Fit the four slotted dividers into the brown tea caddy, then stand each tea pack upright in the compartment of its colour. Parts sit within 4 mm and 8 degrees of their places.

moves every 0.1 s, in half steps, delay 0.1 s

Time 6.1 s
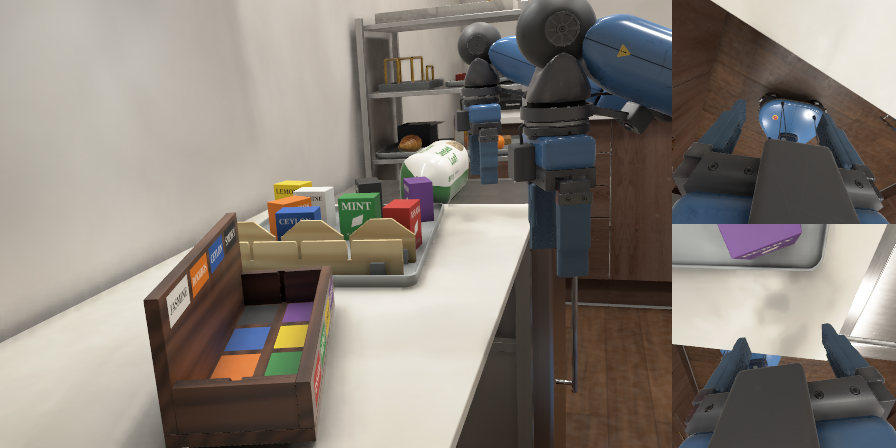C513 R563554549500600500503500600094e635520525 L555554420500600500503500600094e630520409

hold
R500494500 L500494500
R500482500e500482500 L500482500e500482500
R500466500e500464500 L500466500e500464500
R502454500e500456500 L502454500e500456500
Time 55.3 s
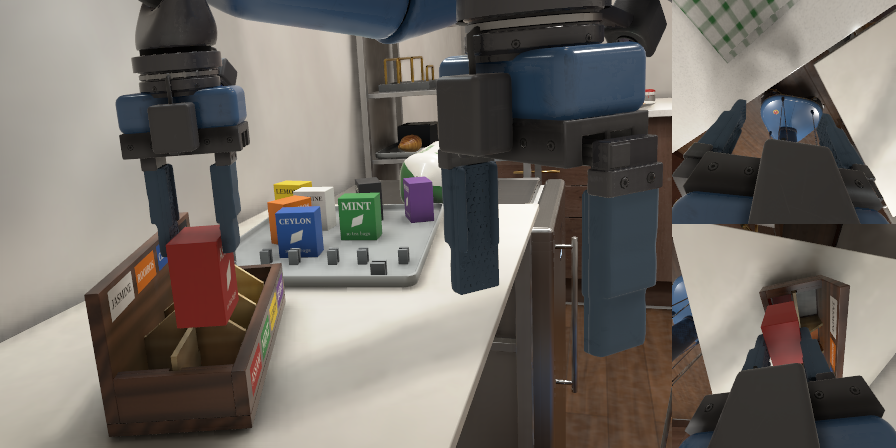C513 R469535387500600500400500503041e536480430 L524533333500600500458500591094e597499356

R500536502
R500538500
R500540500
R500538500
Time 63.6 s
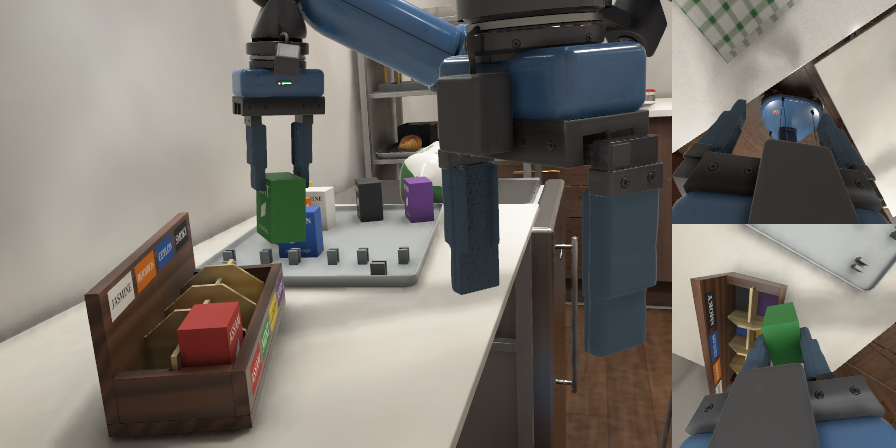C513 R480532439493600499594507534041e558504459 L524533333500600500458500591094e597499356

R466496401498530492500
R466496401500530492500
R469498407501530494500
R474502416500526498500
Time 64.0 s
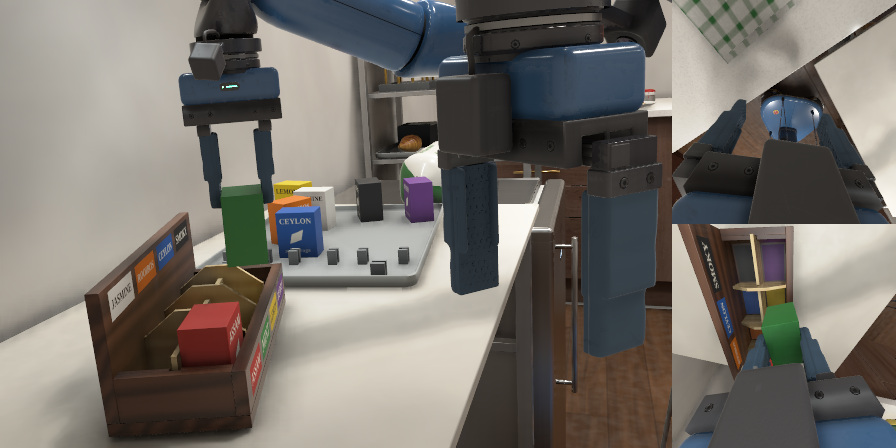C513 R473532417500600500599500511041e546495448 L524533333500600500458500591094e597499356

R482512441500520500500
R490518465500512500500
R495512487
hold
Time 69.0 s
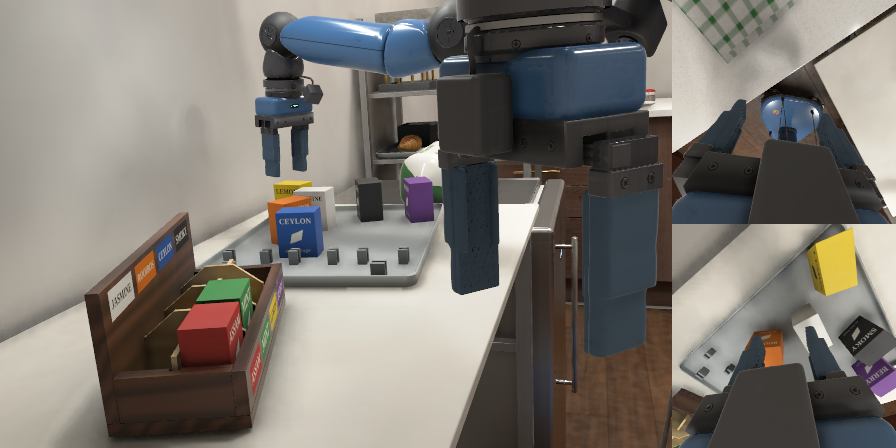C513 R475544546493600505565501576055e546490500 L524533333500600500458500591094e597499356

R505502598502482501500
R503512571502488501500
R502520541502494501500
R500514516502496500500
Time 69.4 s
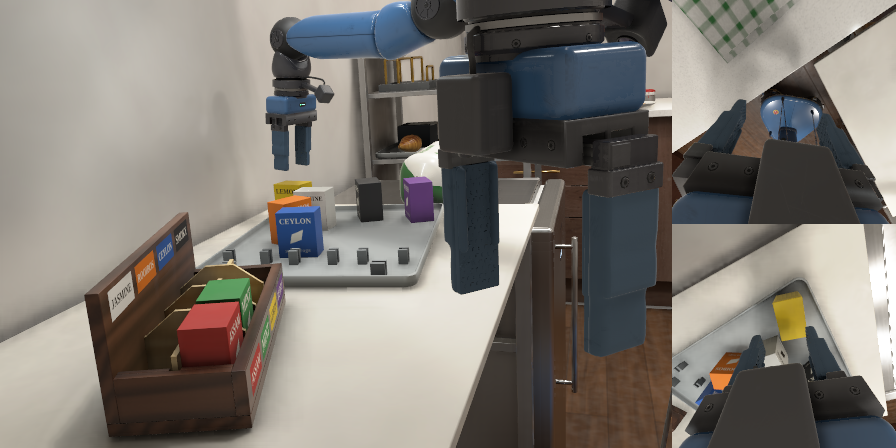C513 R476545567491599505555501583055e542480512 L524533333500600500458500591094e597499356

hold
hold
hold
R499512502
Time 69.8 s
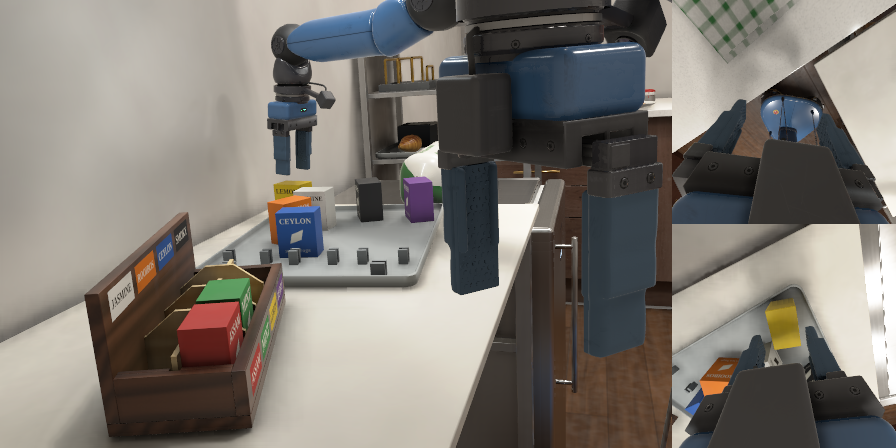C513 R476547569491599505554500584055e541477514 L524533333500600500458500591094e597499356

R495526505
R495530505
R497530503
R498524500
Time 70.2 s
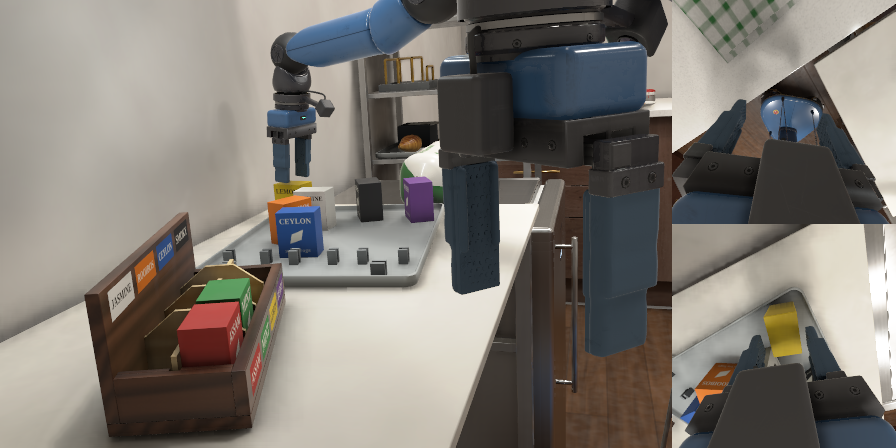C513 R475551570491599505554500584055e539474516 L524533333500600500458500591094e597499356

R500518500500500500484
R500510500
R500504500
hold
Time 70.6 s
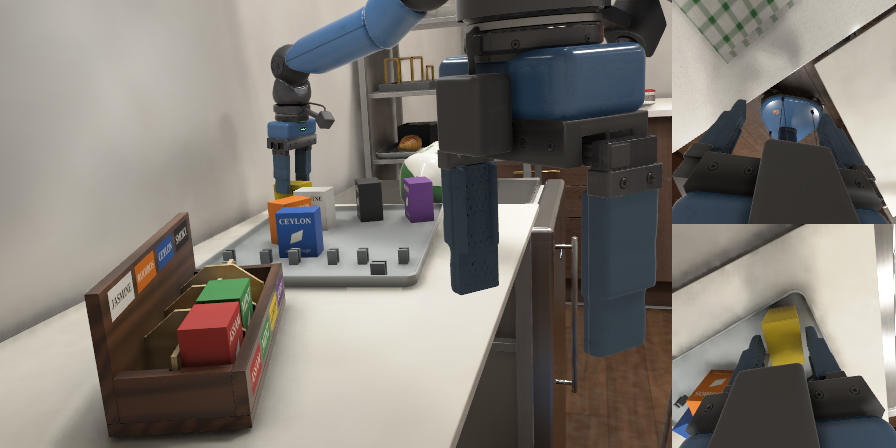C513 R475556570491599505554500584052e536469518 L524533333500600500458500591094e597499356

R500500500
hold
hold
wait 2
R500480500
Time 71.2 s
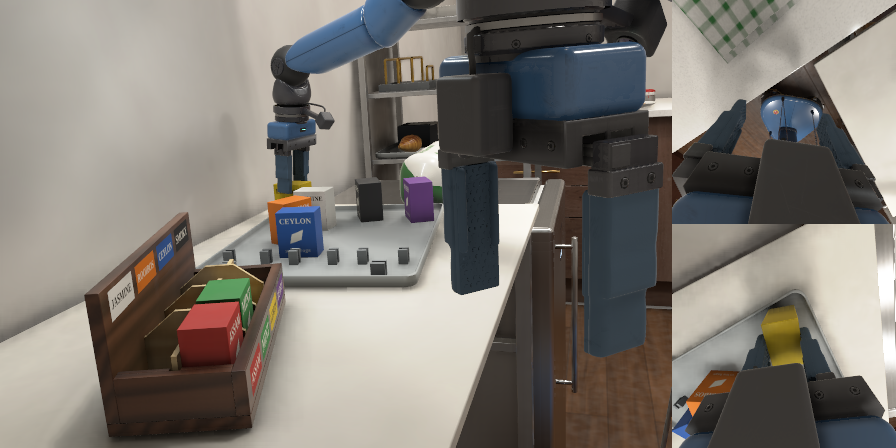C513 R475556570491599505554500584041e536469518 L524533333500600500458500591094e597499356

R500456500
R502434500
R503422495
R500422475500506500500
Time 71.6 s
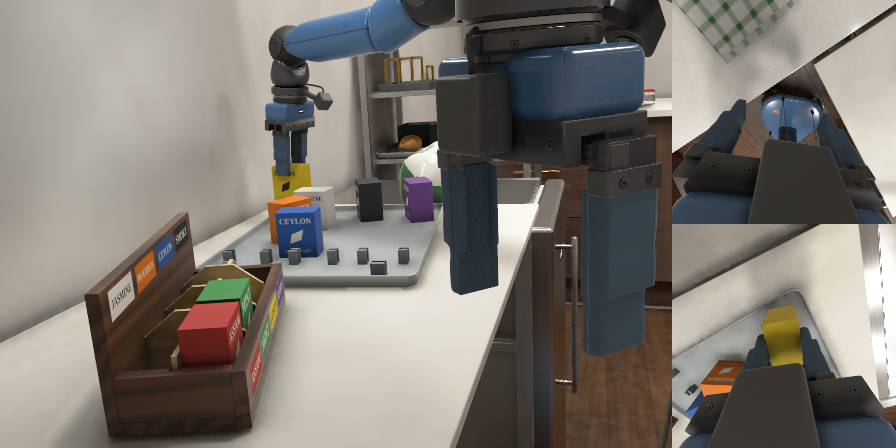C513 R475547570491599505554500584041e539475515 L524533333500600500458500591094e597499356

R498434451500510500500
R496460425500514500500
R496484404500520498500
R494496397498522499500
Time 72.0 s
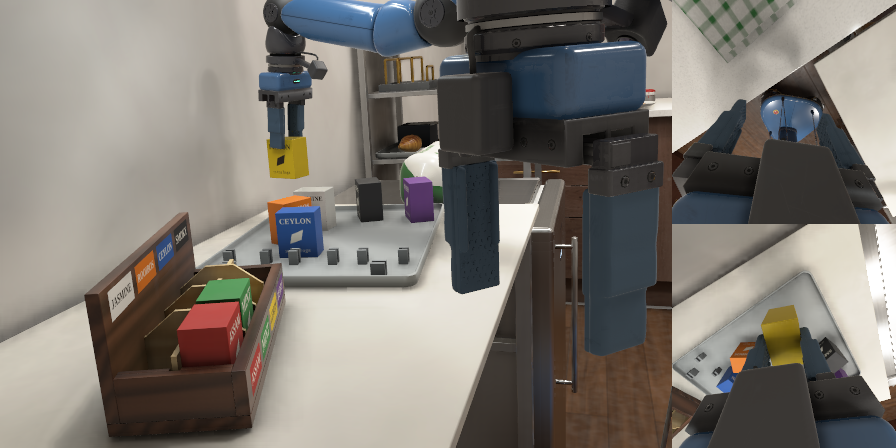C513 R474533557491599507561500579041e543484508 L524533333500600500458500591094e597499356

R493498395498520500500
R495500394500520500500
R498500396500522498500
R498498396498522499500
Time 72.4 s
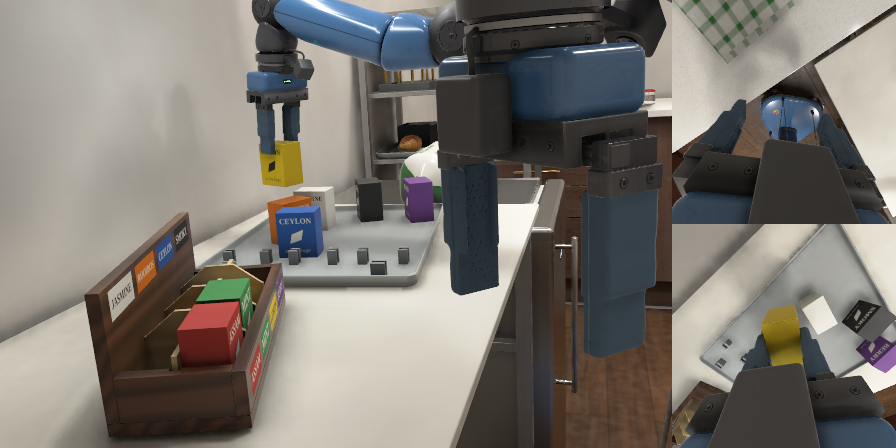C513 R473533534493599508573500568041e546492494 L524533333500600500458500591094e597499356

R496498396498520500500
R494500397498520500500
R496500396500520500500
R496498396500520500500
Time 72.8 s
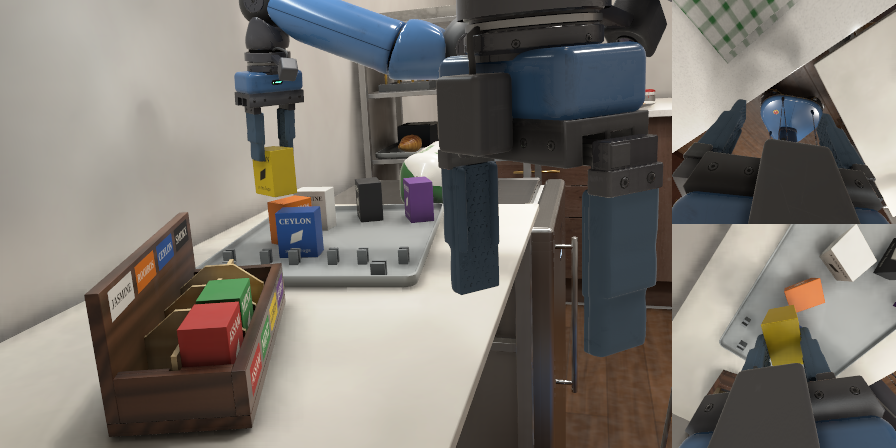C513 R472533511494599508583500555041e548497484 L524533333500600500458500591094e597499356

R496498396498522500500
R498498398498522500500
R498498398500520500500
R496498396500520500500
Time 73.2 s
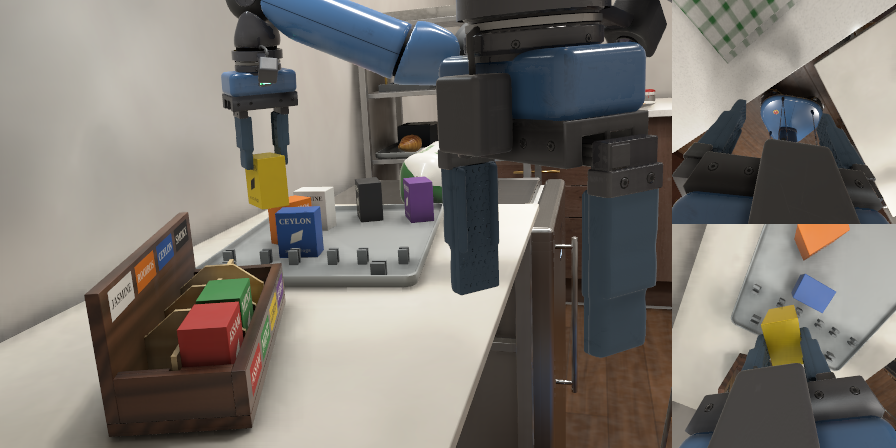C513 R472532490495599509590500543041e550499474 L524533333500600500458500591094e597499356

R496498396498520500500
R496498398498520500500
R496498398498522500500
R496498396500522500500
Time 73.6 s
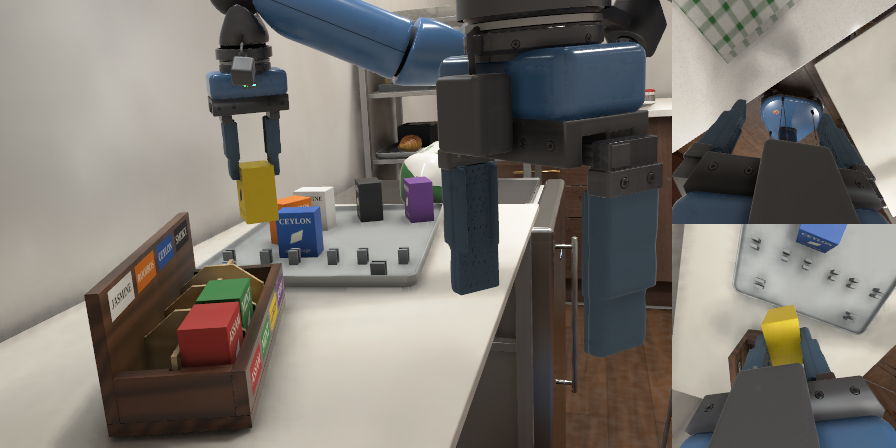C513 R471532464497599510597500526041e549499465 L524533333500600500458500591094e597499356

R496498396500520500500
R496498396498520500500
R496498398498520500500
R497502402500520500500
